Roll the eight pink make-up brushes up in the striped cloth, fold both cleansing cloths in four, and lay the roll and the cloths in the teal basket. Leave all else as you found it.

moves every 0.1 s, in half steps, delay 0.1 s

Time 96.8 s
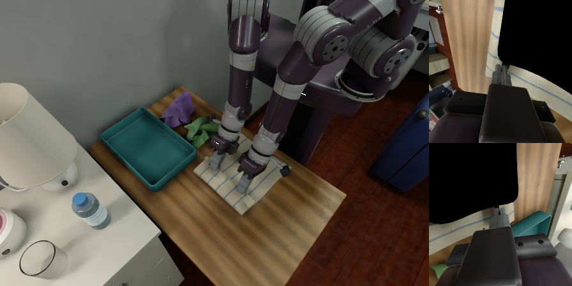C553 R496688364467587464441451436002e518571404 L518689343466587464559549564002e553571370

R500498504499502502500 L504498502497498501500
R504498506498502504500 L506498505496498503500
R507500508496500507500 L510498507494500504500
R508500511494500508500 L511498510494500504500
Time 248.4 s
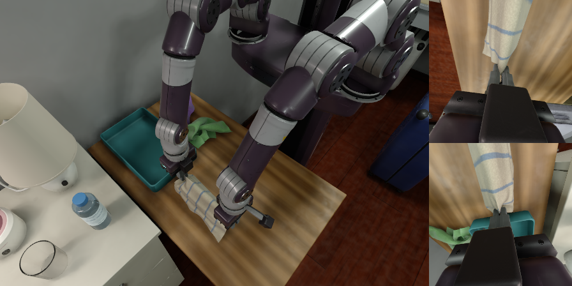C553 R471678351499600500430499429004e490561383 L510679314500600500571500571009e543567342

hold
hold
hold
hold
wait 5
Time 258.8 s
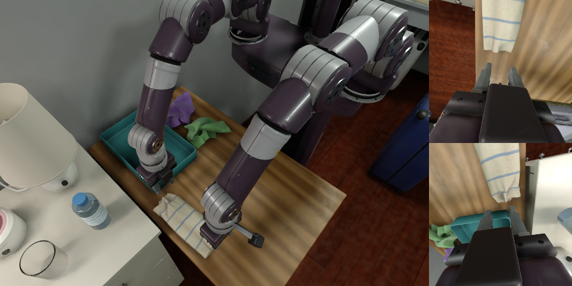C553 R459672341500600499432499427040e485566383 L502674302499600499568501573040e541568336

R503496504
hold
hold
R504496509500506500500 L502498501
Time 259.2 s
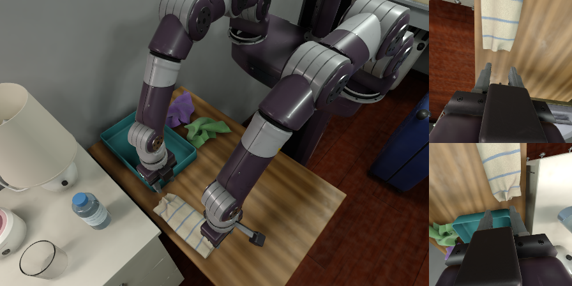C553 R459672341500600500432500427040e485565383 L502673302499600500568501573040e541568336

R509494518500514500500
R515492532500524500500
R520490541500532500500
R520490546500534500500
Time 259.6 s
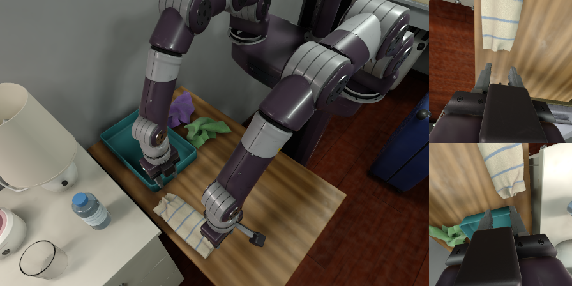C553 R462671347500600500421500439040e486560385 L502673302499600500568501573040e541568336

R521490547500534500500
R521490547503536499500
R522490545503536499500
R521492547500536500500
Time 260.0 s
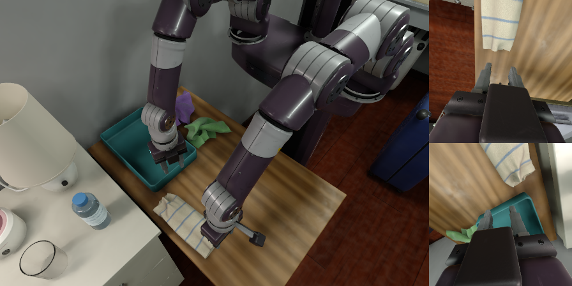C553 R466669357500600500407500462040e487554388 L502673302499600500568501573040e541568336

R521492547500534500500
R520492546503534499500
R520492546503534499500
R520494544503534499500
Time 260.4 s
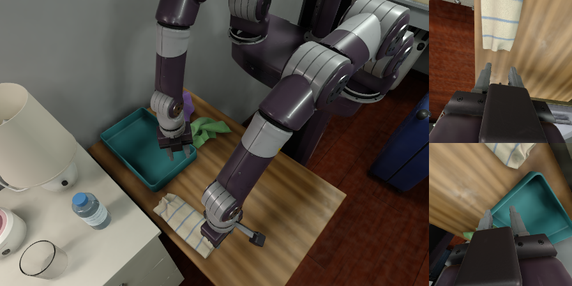C553 R470668366500600500401500488040e488549392 L502673302499600500568501573040e541568336

R520498544505534498500
R520498544506536496500
R522498545508536497500
R521498542507534499500
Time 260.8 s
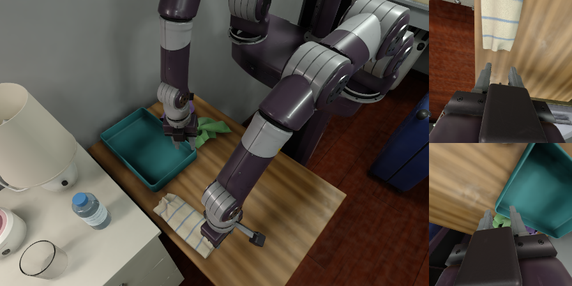C553 R474668376502600504401502514040e488546394 L502673302499600500568501573040e541568336

R520500541505534498500
R520500544505534498500
R520500544505534498500
R520498541505534498500
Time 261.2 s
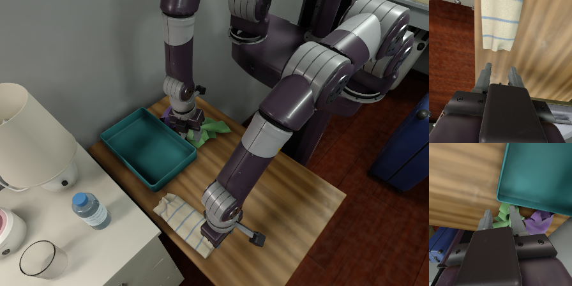C553 R479668386505600507409502542040e488544397 L502673302499600500568501573040e541568336

R521498542508534497500
R521498542507536499500
R520498541505534498500
R517500533504526497500
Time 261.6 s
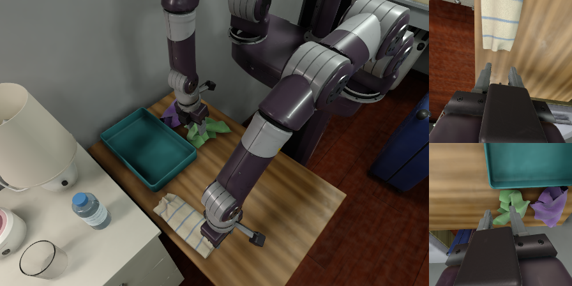C553 R483668394509599510423501564040e487543399 L502673302499600500568501573040e541568336

R512500521503516499500
R505498512502508501500
hold
hold
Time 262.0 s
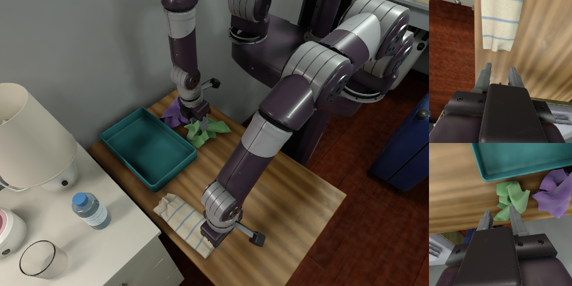C553 R484668396509599510427500568040e487543400 L502673302499600500568501573040e541568336

hold
R502500501500494500500
R502500501498486499500
R500502500496474498500
R500504500496466498500e496504491
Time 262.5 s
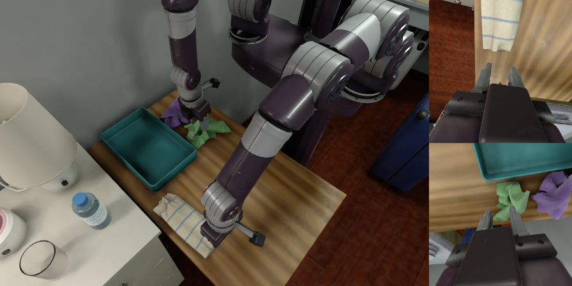C553 R484669396509599510422501562040e487543400 L502673302499600500568501573040e541568336

R500504500497462501500
R500504500497462501497
R502504501496462500500
R500502500496462500500
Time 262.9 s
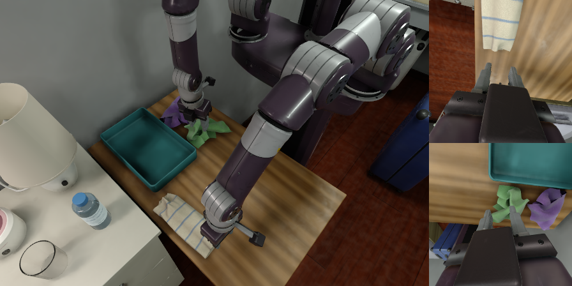C553 R484670396506599510408502538037e487544398 L502673302499600500568501573040e540568336

R500502500496462500500
R500504500496462500500
R500504500496464500500
R500504500496464500500
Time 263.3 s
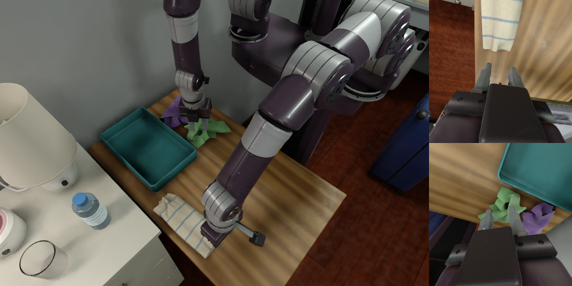C553 R483671396504600508401503510037e487545398 L502673302499600500568501573040e540568336

R500504500498462499497
R500502500498462499500
R500502500496462500500
R500504500496462500500
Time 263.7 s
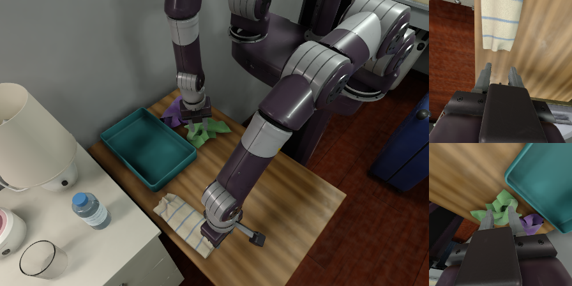C553 R483672395502600507403503478034e487546398 L502673302499600500568501573040e540568336

R500504500496464500500
R500504500496464500500
R500504500496462500500
R501502498496462500497
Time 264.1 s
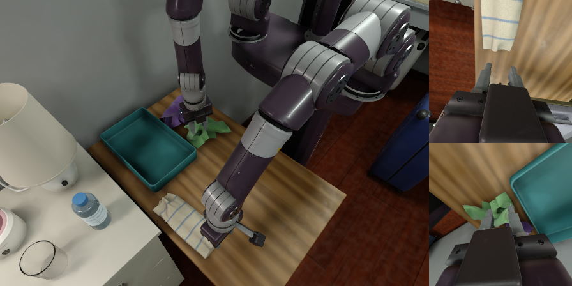C553 R483673395501600504411503455034e488547399 L502673302499600500568501573040e540568336

R501502498496462500500
R502504501497462501500
R502506501497464501500
R502506501496464500500
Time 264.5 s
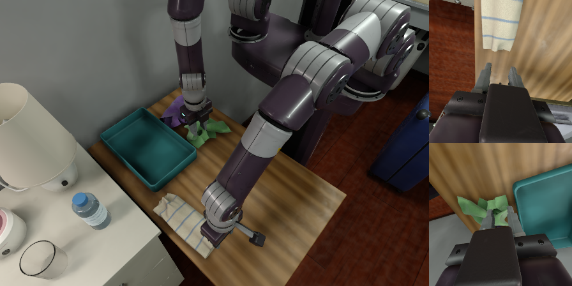C553 R483674395500600502427501431031e489548401 L502673302499600500568501573040e540568336

R500508500496462500500
R500512500497462501497
R500516500499462502500
R500518500499462502500
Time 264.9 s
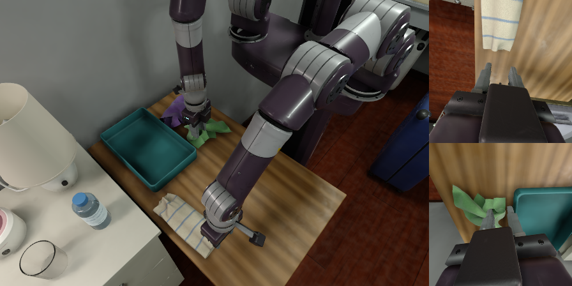C553 R482677394499600500450499414028e489551402 L502673302499600500568501573040e540568336

R500518500499462502500
R500516500498462504500
R500516500496462503500
R502516501497464501500
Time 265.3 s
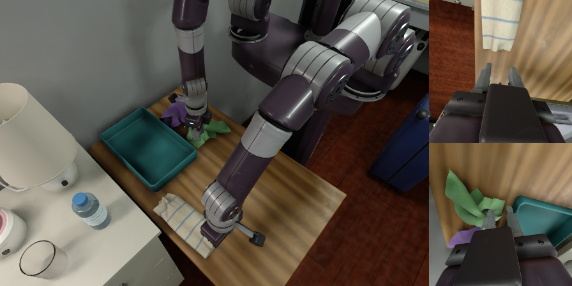C553 R482681394498600499477498403028e491556404 L502673302499600500568501573040e540568336

R502514501499472502500
R502508501499482502500
R500502500
R499500502500498500500
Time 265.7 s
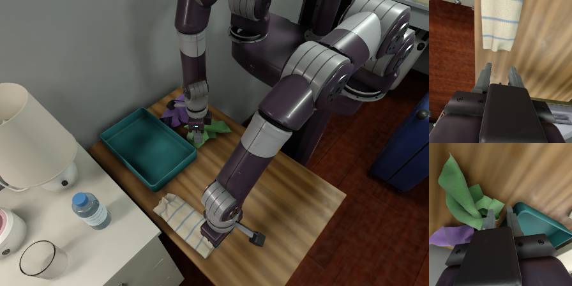C553 R482684394497600497495497400028e491558404 L502673302499600500568501573040e540568336

hold
R502498501
hold
hold
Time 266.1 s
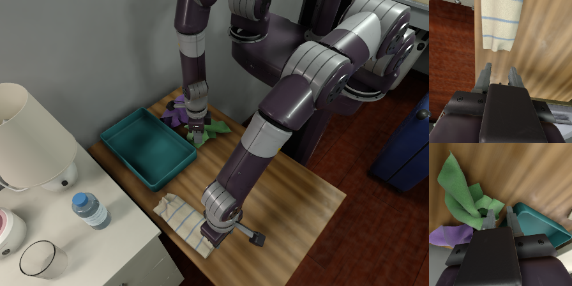C553 R482684394498600498495498400028e491558404 L502673302499600500568501573040e540568336

R502504501
R504512500501500498500
R505520498504500497500
R505528498504500496500
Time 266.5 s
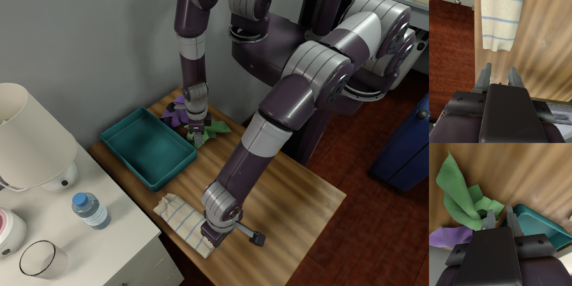C553 R482687393499600499495499400028e490560402 L502673302499600500568501573040e540568336

R504530497504500496500
R503530499
R502522501501500498500
R503514504
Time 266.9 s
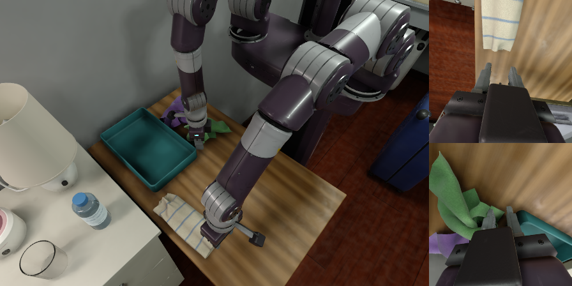C553 R483693393502600502495502400028e487567398 L502673302499600500568501573040e540568336

hold
R502500501
hold
hold
hold
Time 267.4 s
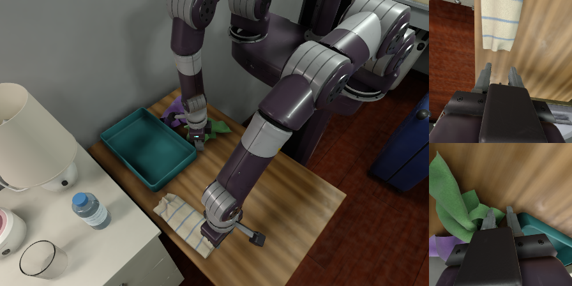C553 R483694393502600502495502400028e487567398 L502673302499600500568501573040e540568336

R501500503
R501502503
R502504501
hold
R502502501
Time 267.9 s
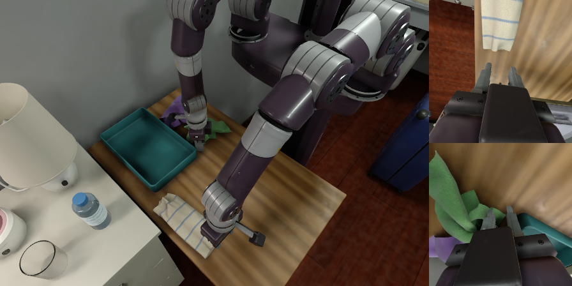C553 R483695393502600502495502400028e487568398 L502673302499600500568501573040e540568336

R502502501
R501502503
R501502503500500500497
R502504501
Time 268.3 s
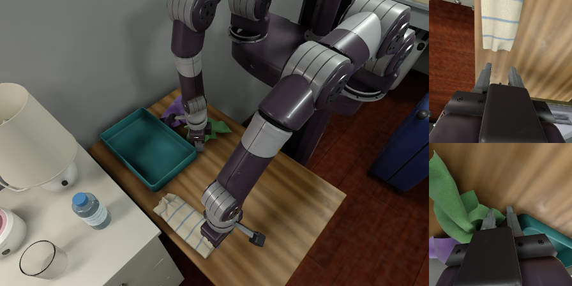C553 R483696393502600502495502400028e487569398 L502673302499600500568501573040e540568336

R502504501500500500493
R502502501500500500493
R502502501500500500490
hold
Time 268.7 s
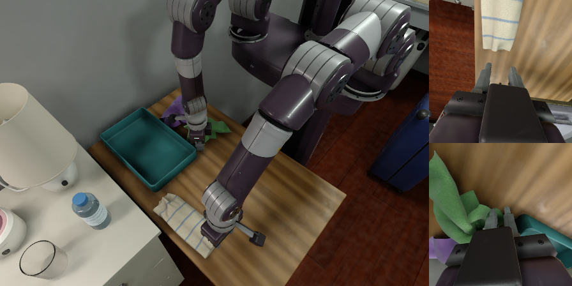C553 R483696393502600502495502400011e487569397 L502673302499600500568501573040e540568336

R500502500500500500510
hold
hold
R503502504
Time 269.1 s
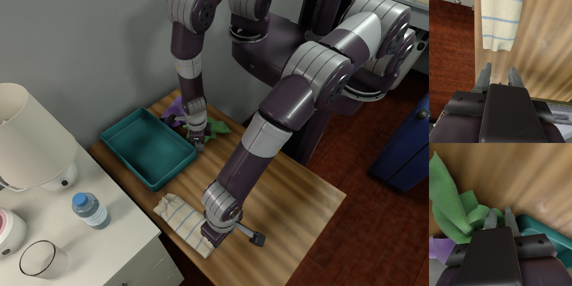C553 R483696393502600502495502400021e486569397 L502673301499600500568501573040e540568336

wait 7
R503504504
hold
R503502504
hold
hold
hold
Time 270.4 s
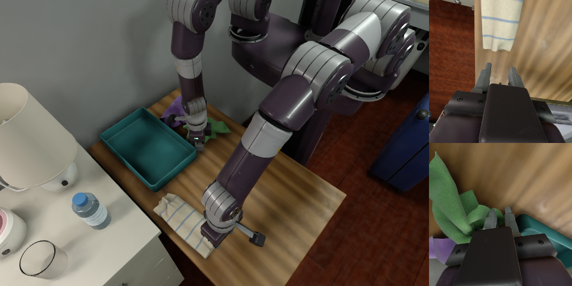C553 R483696393501600502495502400021e487569397 L502673302499600500568501573040e540568336

hold
hold
R503504504
hold
R503502504
hold
hold
hold
R503504504
hold
R503502504
hold
hold
hold
R503504504
hold
R503502504
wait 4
R503504504
hold
hold
R503502504
hold
hold
hold
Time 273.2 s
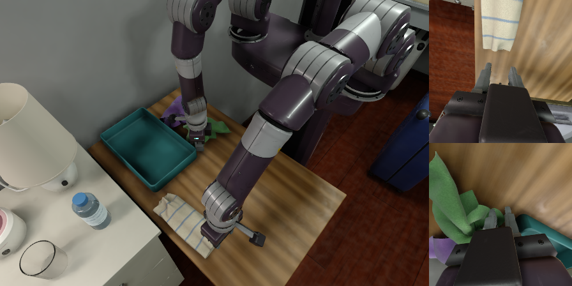C553 R483696393501600502495502400021e487569397 L502673302499600500568501573040e540568336

R503504504
R503504504498500499493
R503502504
hold
R502504501500500500503
R502504501500500500497
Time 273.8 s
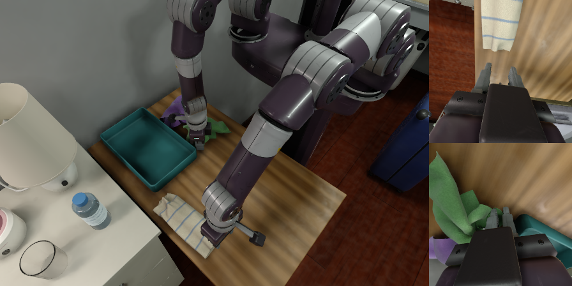C553 R483696393502600502495502400014e487569398 L502673302499600500568501573040e540568336

hold
R502502501
hold
R502502501500500500496
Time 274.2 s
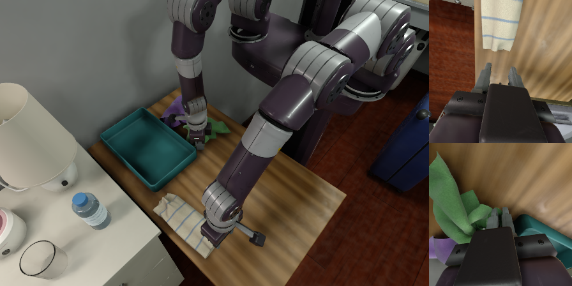C553 R483696393502600502495502400011e487569398 L502673302499600500568501573040e540568336

hold
R502504501498500499497
hold
R502502501
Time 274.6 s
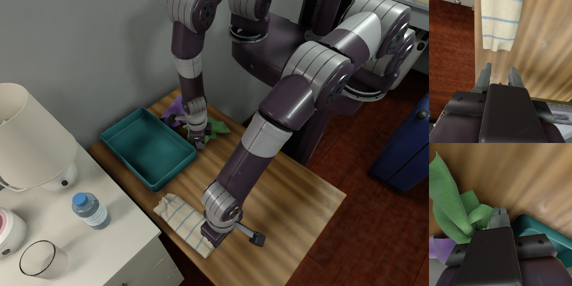C553 R483696393502600502495502400002e487569398 L502673302499600500568501573040e540568336

hold
hold
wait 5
R504490500499502502500 L507496504502500501500
R511476496499504502500 L513494505503500504503
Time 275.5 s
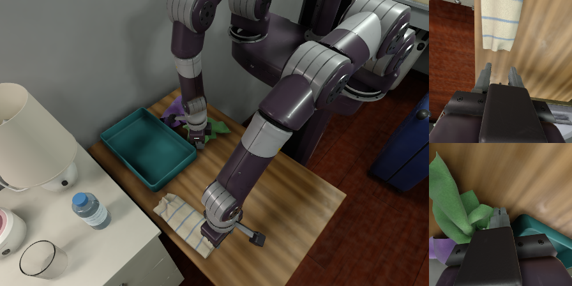C553 R483695393501600502495502400002e487569398 L503673302499600500568500573040e541568336

R517456493499506502500 L521490506504500504500
R521438490497510501500 L529488510508500506500
R523432489497510501500 L532488512507500508500
R524432488500510500500 L534488513507500508500
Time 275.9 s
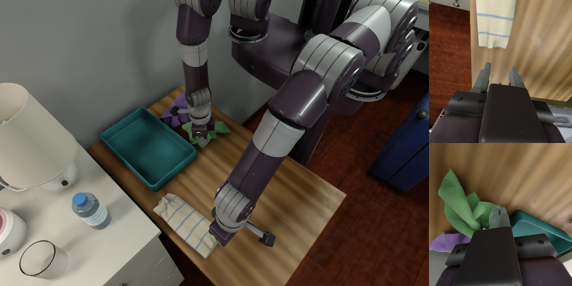C553 R487683390500600500489500401002e492557398 L508671303495600505568500573043e545563335

R526434484500512500500 L532488512509500509500
R526438479500512500500 L530488511510500507504
R525442477501512498500 L529488510508500506500
R524446479501512498500 L527488509505500507504
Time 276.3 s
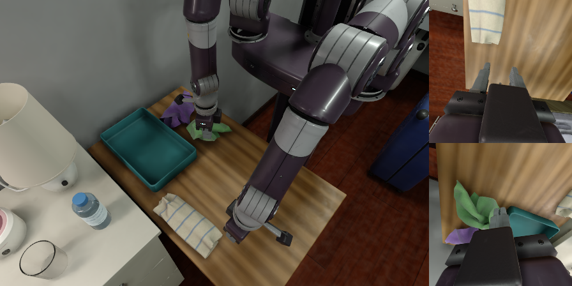C553 R492669386499600500480500402002e497543394 L515669306489599510568500573047e550559334

R518456482501510498500 L523490507506500505500
R513470491500506500500 L516492508504500504500
R509480496500506500500 L513496506503500504500
R510478494 L513494506504500502500
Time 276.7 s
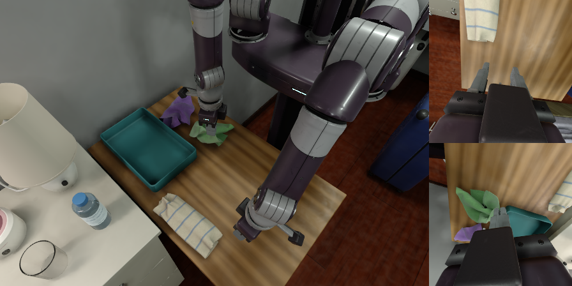C553 R495662382499600500475500403002e500535392 L518668306485598513568501573049e554556333

R512476495501504498500e515484514 L513494506504500502500
R513470488499506497500e521478526 L513494506504500504500
R519460485502510496500e529474535 L521492511505500507500
R530434475501514494500e537456537 L527484513509500509500
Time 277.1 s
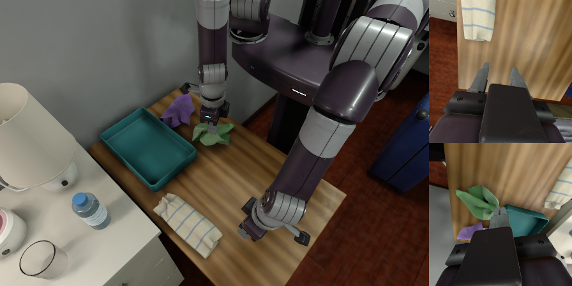C553 R496656380498600500470499405002e504531395 L521667308482597517568500573049e557555333

R536430473500514496500e539456538 L529488517512500513500
R525436472500514500500 L528490516512500513500
R517438466500514500500 L524490514512500513500
R513440462501516498500 L523490516512500513500
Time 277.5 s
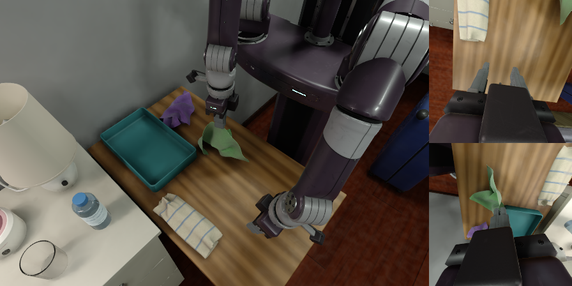C553 R502641373499600499461499408002e512522403 L528664311473593525568500573049e563554332

R508444457501518498500 L522490518512500513500
R505444454500518500500 L524490519512500513500
R504444453500518500500 L525490517512500513500
R505446454500520500500 L525490517512500513500
